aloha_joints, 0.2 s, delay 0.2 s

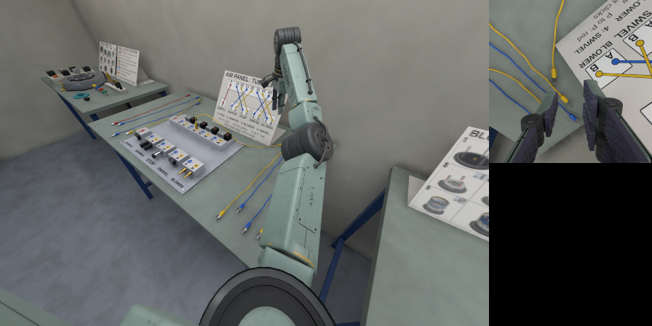R joints 9 97 -49 41 55 -111 83, 927 85 1031, 20 -1 -98, 84 52 16, 26. Torso joints 619. Base. Camera 234 25 1352, 69 21 -69, 30 -95 0
[0.150, 1.689, -0.861, 0.709, 0.962, -1.935, 1.443, 0.22, 0.619, 0.000, 0.000, 0.000]

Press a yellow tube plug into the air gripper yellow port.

[0.217, 1.556, -0.839, 0.768, 0.978, -1.888, 1.299, 0.22, 0.619, 0.000, 0.000, 0.000]
